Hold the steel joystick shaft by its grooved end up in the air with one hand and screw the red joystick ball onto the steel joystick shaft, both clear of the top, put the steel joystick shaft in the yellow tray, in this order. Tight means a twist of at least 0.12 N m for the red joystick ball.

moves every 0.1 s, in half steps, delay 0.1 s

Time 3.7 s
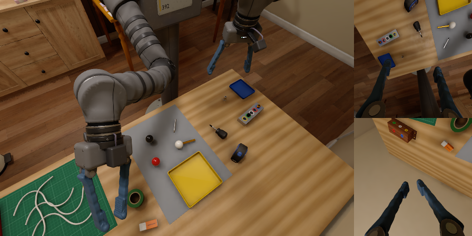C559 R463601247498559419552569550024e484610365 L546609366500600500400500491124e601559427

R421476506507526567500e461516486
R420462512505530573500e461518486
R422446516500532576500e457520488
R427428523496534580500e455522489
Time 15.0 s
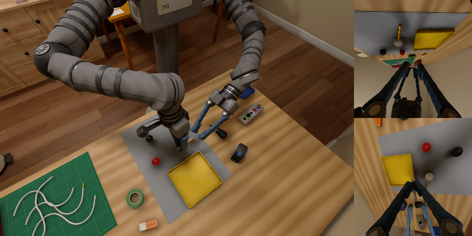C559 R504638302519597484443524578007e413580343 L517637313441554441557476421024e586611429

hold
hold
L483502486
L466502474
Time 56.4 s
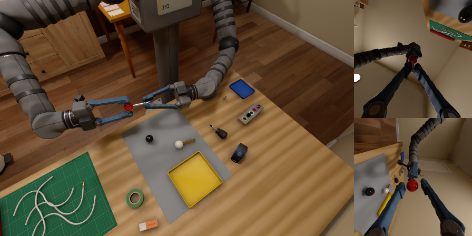C559 R456622335594509534493410544047e364571376 L468623339406491466528540413007e566632436

R500502500372488453500 L500500500628512547500
R500500500372488455500 L500500500628512547500
R500500500374488455500 L500498500630512548500
R500500500374488455500 L500500500630514548500
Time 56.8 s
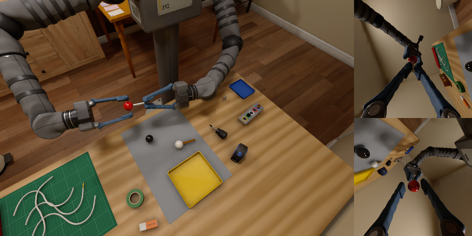C559 R457622335594509534470470591047e364571376 L468623339407491466503594467007e570629435

R500500500372488453500 L500500500630514548500
R500500500372488453500 L502502500628512545500
R500500500372488453500 L502500500628512545500
R500500500374488453500 L500500500628512545500
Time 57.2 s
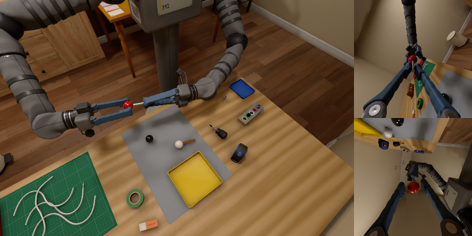C559 R457622335594509534466549580047e364572376 L469623339406491466476587543007e574624432

R500500500374488453500 L500498500630514548500
R500500500372488453500 L500500500630512548500
R500500500372488453500 L502500500630512548500
R500500500372488453500 L500500500628512547500
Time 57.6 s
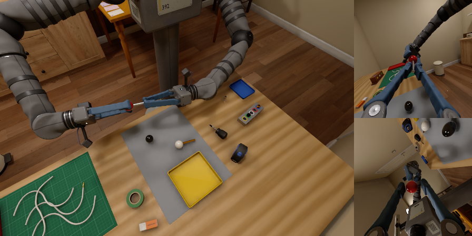C559 R457622335594509534484597519047e364572376 L468623339406491466465523591007e577618429

R500500500374488453500 L500500500628512547500
R500500500374490453500 L500500500628512547500
R500500502374490453500 L500500500628514547500
R500500502372488453500 L500500500628514547500
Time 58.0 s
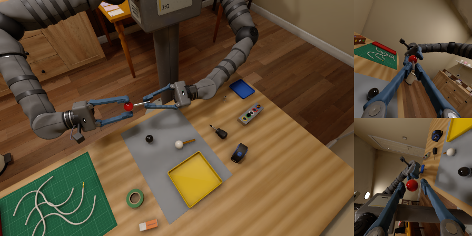C559 R457622335594508534512583446047e364572376 L468623339406491466476444579007e580612426

R500500500372488455500 L500500500628514547500
R500500500372488453500 L500500500628512545500
R500500500374488453500 L500500500628512545500
R500500500380488455500 L500500500622512543500
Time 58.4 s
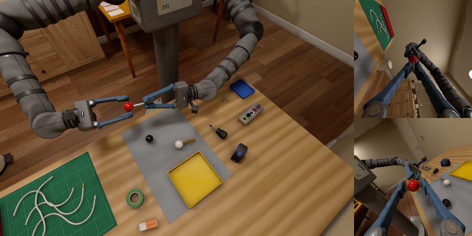C559 R457622335594509534532517407047e364572376 L468623339406491466503401517007e581604422

R500500500415492469500 L500500500585508531500
L500498500545504517500
hold
hold
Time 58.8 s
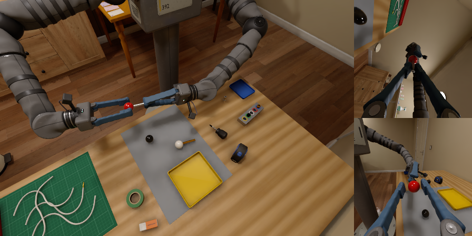C559 R457622335594509534535477409047e364571376 L468623339406491466517404478007e581600420

R500500500500500500500 L500500500
L500500500500500500500
R500500500500500500460
R500500500500500500460
R500500500500500500460
hold
R500500500500500500460
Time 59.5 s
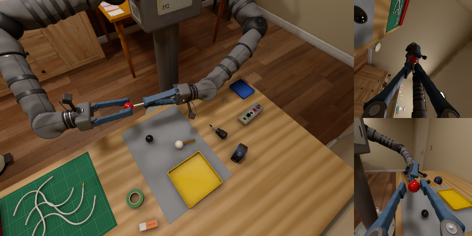C559 R457622335594509534535477409033e364571376 L468623339406491466517404478007e581600420

hold
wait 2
R500500500508500503500 L500500500492498497500
R500500500543504516500 L500500500457496486500
R500500500583508531500 L500500500417492469500
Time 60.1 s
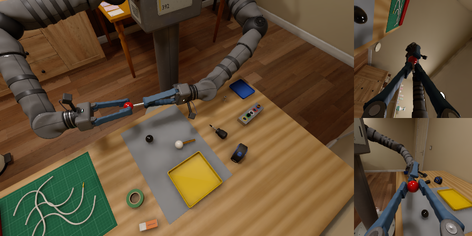C559 R457622335594509534535480409032e364572376 L468623339406491466516403481007e581600420

R500500500612512542500 L500500500386490460500
R500500500624512545500 L500500500374488455500
R500500500626512547500 L500500500372486455500
R500500500626512547500 L500500498372486453500
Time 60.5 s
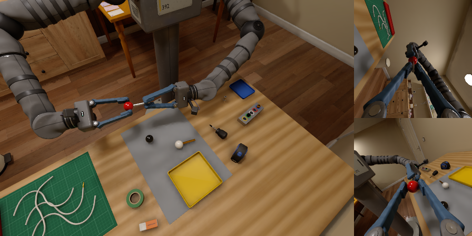C559 R457622335594508534527547416032e364572376 L468623339406491467492411545007e581608424

R500500500626512549500 L500498498372486453500
R500502500626512549500 L500498498372488453500
R500502500626512549500 L500498500372488453500
R500502500626512549500 L500498500372486455500
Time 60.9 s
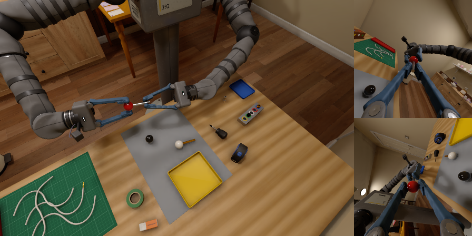C559 R457622335594508534502596473032e364572376 L468623339406491467470473591007e579614427

R500502500628512549500 L500498500370486454500
R500504500628512549500 L500498500370488454500
R500504500628510549500 L500498500370488452500
R500504500626510549500 L500500500372488453500
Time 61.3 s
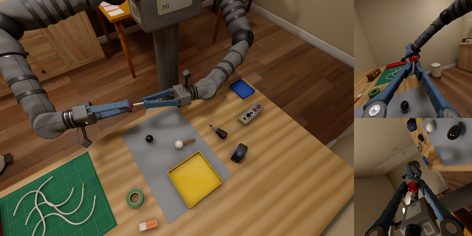C559 R457622335594507534476585548032e364572376 L468623339406491466467553578007e576621430

R498502500626510549500 L500500500372486453500
R498502500626510549500 L500500500372488455500
R498502502628510549500 L500500500372488455500
R500500500628510547500 L500500500370488452500
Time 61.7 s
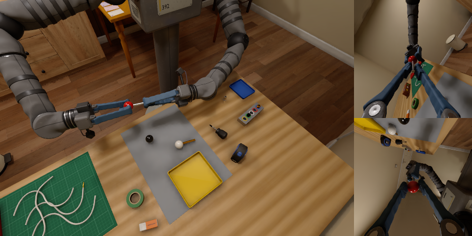C559 R457622335594508533466520592032e364571376 L468623339406491466486598514007e572626433

R500500500628510547500 L500500500370488452500
R500500500628510547500 L500500500370488454500
R500500500628510547500 L500500500372488455500
R500498502626512545500 L500500500372488455500
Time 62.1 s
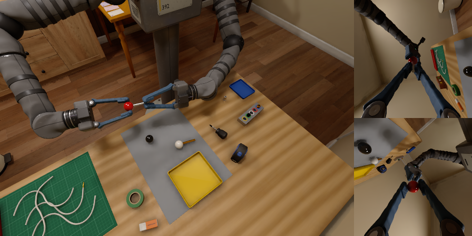C559 R457622335594509534477442578032e364572376 L468623339406491466514579441007e568630435

R500498500628512545500 L500500500370488452500
R500498502628512545500 L500500498370488452500
R500500500628512545500 L500502498370488452500
R500500500628512547500 L500502500370488452500
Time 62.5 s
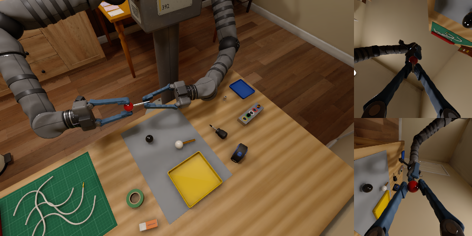C559 R457622335594509534504401516032e364571376 L468623339406491466533510406007e564633437

R500500500628512547500 L500500500370488452500
R500500500622510545500 L500500500378488455500
R500500500585508531500 L500500500413492469500
R502500500545504515500
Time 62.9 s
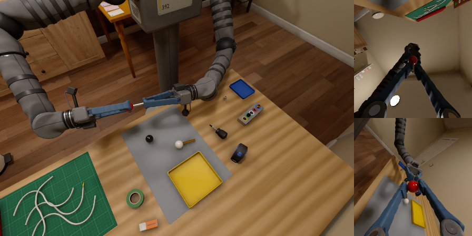C559 R457622335593509534528421445032e364572376 L468623339406491466531436430007e562635438

L500500500
L500500500496500498500
hold
R500500500500500500528
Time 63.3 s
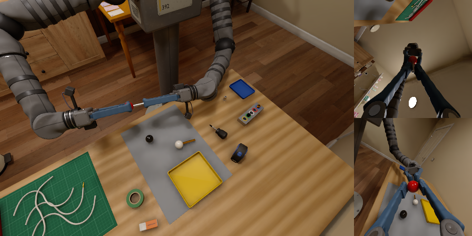C559 R457622335594509534530429436032e364572376 L468623339406491466529426439007e562635438

hold
hold
hold
hold
